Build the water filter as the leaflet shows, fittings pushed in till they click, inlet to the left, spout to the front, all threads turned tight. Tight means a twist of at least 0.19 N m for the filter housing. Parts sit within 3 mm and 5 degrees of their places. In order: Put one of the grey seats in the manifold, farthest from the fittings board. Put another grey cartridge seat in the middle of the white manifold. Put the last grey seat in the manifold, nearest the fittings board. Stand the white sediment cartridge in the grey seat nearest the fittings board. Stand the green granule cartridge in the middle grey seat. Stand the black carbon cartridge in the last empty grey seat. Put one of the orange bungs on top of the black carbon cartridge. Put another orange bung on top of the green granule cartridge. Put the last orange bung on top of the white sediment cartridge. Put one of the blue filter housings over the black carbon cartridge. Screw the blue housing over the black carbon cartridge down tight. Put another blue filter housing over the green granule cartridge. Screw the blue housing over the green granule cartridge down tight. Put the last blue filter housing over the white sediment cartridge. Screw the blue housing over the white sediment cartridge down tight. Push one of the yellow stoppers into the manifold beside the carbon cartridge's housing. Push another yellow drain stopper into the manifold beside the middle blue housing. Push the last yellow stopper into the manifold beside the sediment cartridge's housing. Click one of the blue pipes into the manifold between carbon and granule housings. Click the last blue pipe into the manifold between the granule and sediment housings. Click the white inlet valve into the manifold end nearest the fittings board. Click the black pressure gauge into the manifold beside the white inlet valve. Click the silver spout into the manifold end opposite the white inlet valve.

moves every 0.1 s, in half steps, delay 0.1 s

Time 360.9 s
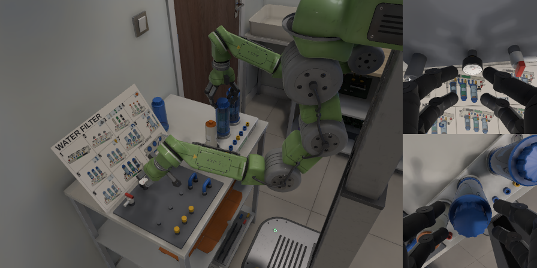C541 R512676498500600499590500543056t519464646i518536646m482536647r482464646e584635482 L444702427456582536436500423028t518522647i518478647m482478647r482522647e548662392

R503498500502390501500e500500500
R503498500500390500500e500500500
R503500500500392500500
R502500501500406500500
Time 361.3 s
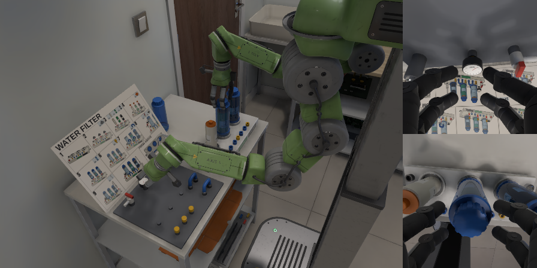C541 R512676498500600500531500595056t519464646i518536646m482536647r482464646e584635481 L445702427456582536436500423028t518522647i518478647m482478647r482522647e548661392

R503498500500424500500e500494500
R503498500499454502500
R503500500499482502500
hold
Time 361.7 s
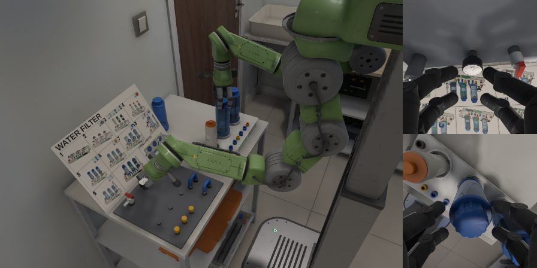C541 R512676498500600500484500599056t519464646i518536646m482536647r482464646e585633481 L445702427456582536436500423028t518522647i518478647m482478647r482522647e548662392

hold
Rt500501500i500499500m500498500r500502500
Rt500505500i500495500m500495500r500505500
Rm500495500
Rt500504500i500495500m500495500r500505500
Rt500504500i500495500m500495500r500505500
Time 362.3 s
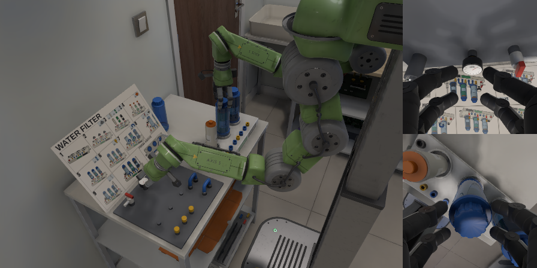C541 R512676498500600500484500599048t519468646i518532646m482532647r482468647e585633481 L445702427456582536436500423028t518522647i518478647m482478647r482522647e548662392

Rt500504500i500495500m500495500r500505500
Rt500504500i500495500m500495500r500505500
Rt500504500i500495500m500495500r500505500
Rt500504500i500495500m500495500r500505500
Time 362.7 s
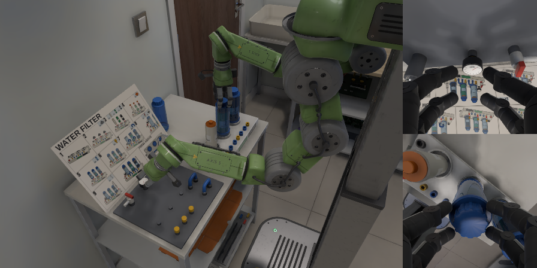C541 R512676498500600500484500599037t519473646i518526646m482526647r482474647e585633481 L445702427456582536436500423028t518522647i518478647m482478647r482522647e548662392

Rt500504500i500495500m500495500r500505500
Rt500504500i500495500m500499499r500505500
Rt500504500i500496500m500500499r500505500
R501498498t500504500i500501500r500505500
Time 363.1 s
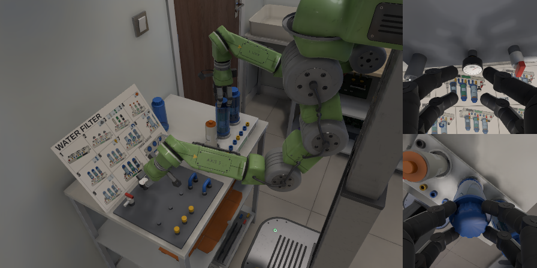C541 R512676498500600500484500599027t519478646i518521647m482523647r482479647e585633481 L445702427456582536436500423028t518522647i518478647m482478647r482522647e548662392

Rt500504500i500501500r500500499
Rt500504501r500499500
Rt500502499i500494498m500496499r500506498
Rt500514494i500476491m500478493r500524491
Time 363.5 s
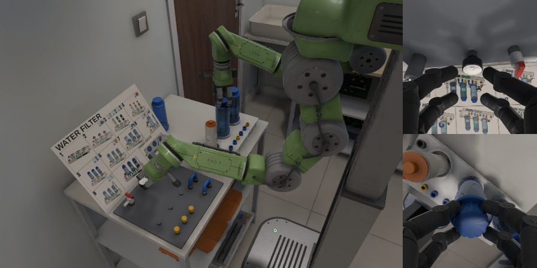C541 R512676498500600500484500599024t519482647i518522647m482523646r482481647e585633481 L445702427456582536436500423028t518522647i518478647m482478647r482522647e548662392

Rt500520490i500468485m500469487r500533484
R502498501500502500500t500523488i500466482m500468484r500535480
R502498501500524500500i500467483m500470485
R503498500500552500500t499521489i500468483
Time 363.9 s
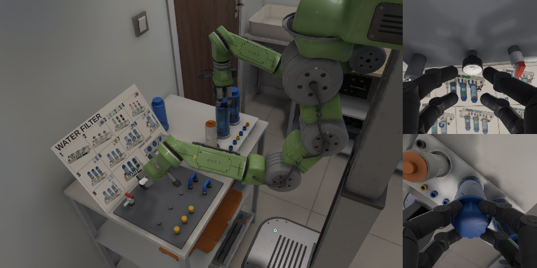C541 R512676498500600500491500600018t519485645i518518646m482518645r482484646e584634481 L445702427456582536436500423028t518522647i518478647m482478647r482522647e548662392

R503498500500582500500
R503498500500604500500t499524487i500463479m500466481r500538477
R503498500500614500500t499527485i500460476m500462478r500542473
R503498500502616501500t499530482i500456471m500459473r500545468e497508500
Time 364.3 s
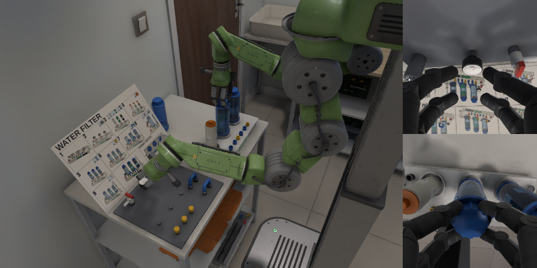C541 R512676498500600500549500587017t519485645i518518646m482518645r482484646e584636482 L444702427456582536436500423028t518522647i518478647m482478647r482522647e548662392

R503498500502616501500e500498500
R503498500500618500500e499498502
R503498500500618500500t499529483r500545469e496500502
R503498500502618501500e499500502
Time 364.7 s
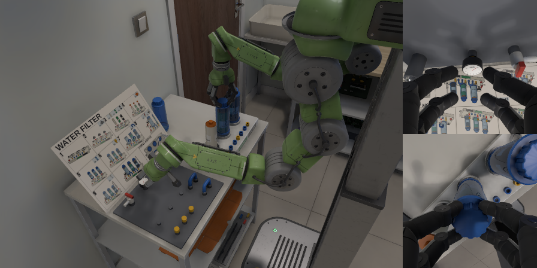C541 R512677498500600500598500519017t519485645i518518646m482518645r482484646e583637482 L444702427456582536436500423028t518522647i518478647m482478647r482522647e548661392

R503498500502618501500e499498502
R503498500500618500500e499498502
R503498500500616500500e497498500
R504498498503618500500e498500499
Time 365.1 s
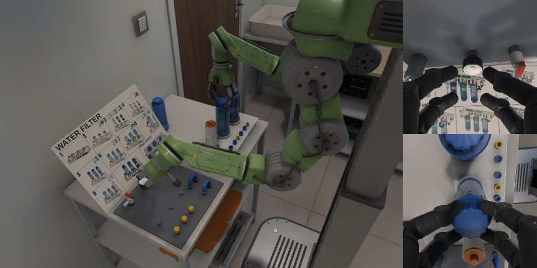C541 R512677498500600500571500430017t519485645i518518646m482518645r482484646e583637482 L445702427456582536436499423028t518522647i518478647m482478647r482522647e548661392

R504498498503618500500e498500499
R504498498500618500500e497498500
R503498500500618500500e497498500
R501498498501618498500e496498502
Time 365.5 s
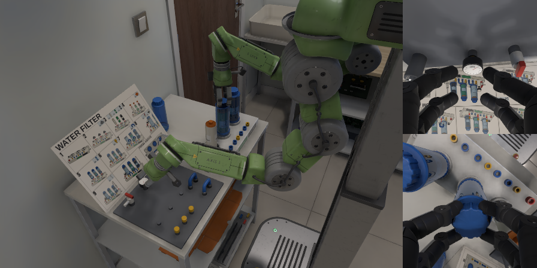C541 R512677499500600500503500400017t519485645i518518646m482518645r482484646e583638482 L444702427456582536436499423028t518522647i518478647m482478647r482522647e548661392

R501498498501618498500e496496502
R501498498500618500500e499496502
R501498498500618500500e499498502
R501498498500616500500e499498502
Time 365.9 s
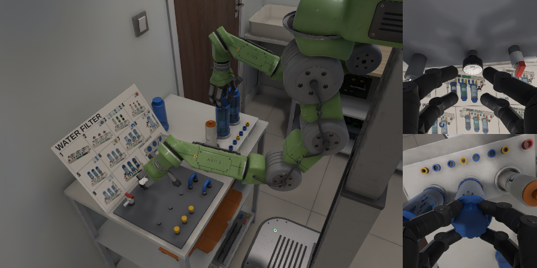C541 R512677498500600500425500433017t519485645i518518646m482518645r482484646e583638482 L445702427456582536436499423028t518522647i518478647m482478647r482522647e548661392

R501498498500616500500e497498500
R501498498500616500500e497498500
R501498498500618500500e497498500
R501498498500618500500e497498500
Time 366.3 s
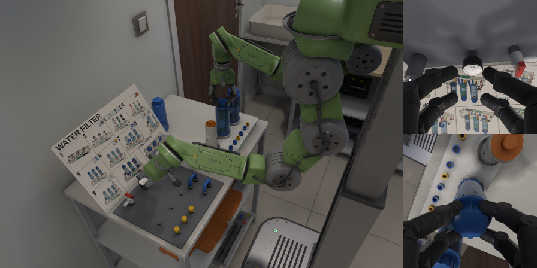C541 R512677498500600500403500524017t519485645i518518646m482518645r482484646e584638482 L445702427456582536436500423028t518522647i518478647m482478647r482522647e548661392

R501498498500618500500
R500498500500616500500
R502498501500602500500
R502498501500582500500
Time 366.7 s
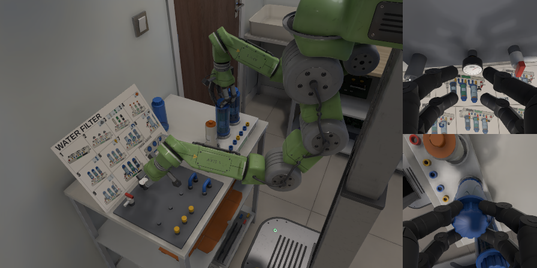C541 R512677498500600500445500584017t519485645i518518646m482518645r482484646e583640482 L445702427456582536436500423028t518522647i518478647m482478647r482522647e548661392

R502498501500550500500
hold
Rt499528484i501457473m501460474r501544470
Rt499527485i501458474m501460475r501544471
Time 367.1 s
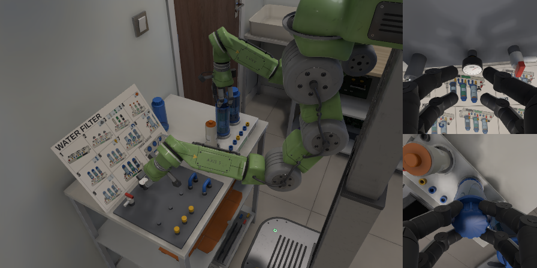C541 R512677498500600500472500596017t519485645i518518646m482518645r482484646e582642482 L445702427456582536436500423028t518522647i518478647m482478647r482522647e548661392

Rt499525486i501461477m501463478r501540475
Rt499511495i500482493m500483493r500519492
R503498500499502502500t500499500i500500501m500500501r500500501
Rt500499500i500501500m500501500r500499500
R503498500t500499500i500502500m500501500r500499500
R503498500500498500500t500499499i500502499m500502499r500499499
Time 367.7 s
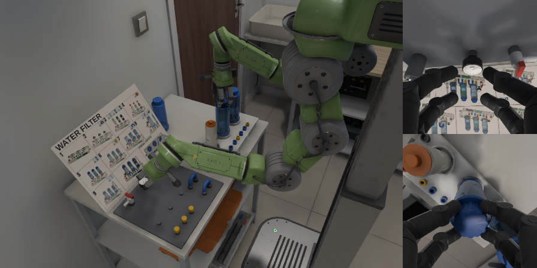C541 R512677498500600500473500596022t519482645i518520646m482520646r482482647e582642482 L445702427456582536436500423028t518522647i518478647m482478647r482522647e548661392

R503498500500494500500t500496500i500504500m500504500r500496500
R503498500500474500500t499493500i500506500m500507500r500492499
R503498500500448500500t499493501i500506500m500506501r500491500
R503498500500420500500i500503500m500502501r500495500e506480499 Le500502500
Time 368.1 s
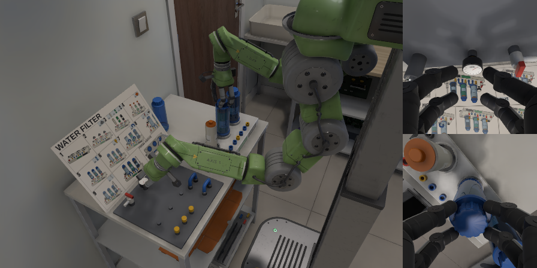C541 R512677498500600500460500592032t519477645i518525646m482525646r482476646e582642482 L445702427456582536436500423028t518522647i518478647m482478647r482522647e548661392

R503500500500398500500r500499501
R503498500500386500500
R503498500502382501500
R503498500500382503500t500500501
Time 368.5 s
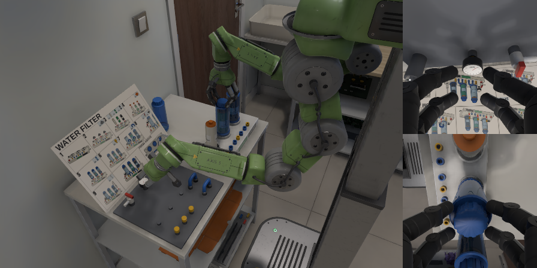C541 R512677498500600500408500539037t518474646i518527646m482526647r482473647e583637482 L445702427456582536436500423028t518522647i518478647m482478647r482522647e548661392

R502498501500384500500e503492500
R502498501500384500500
R502500501500382500500e499498502
R502498501500382500500 Le500498500
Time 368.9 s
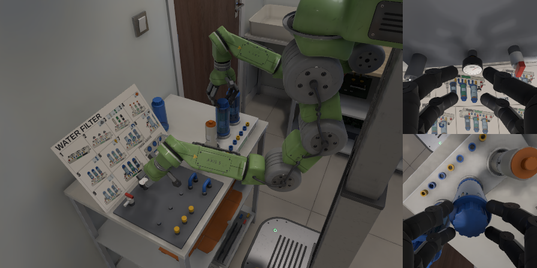C541 R512676498500600500411500455037t518474647i518527646m482526647r482474647e585635481 L445702427456582536436500423028t518522647i518478647m482478647r482522647e548662392

R503498500500384500500e499500502
R503498500500384500500e497510500 Le500496500
R503502500500382500500
R500498500502382501500e499496502
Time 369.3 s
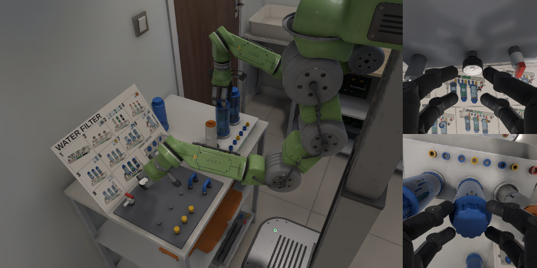C541 R512676498500600500476500403037t518474647i518527646m482526647r482474647e584635482 L444702427456582536436500423028t518522647i518478647m482478647r482522647e548662392

R503500500502382501500e499504502
R503498500499382502500e497502500
R502498501500382500500e497498500
R500498500500384500500e497498500
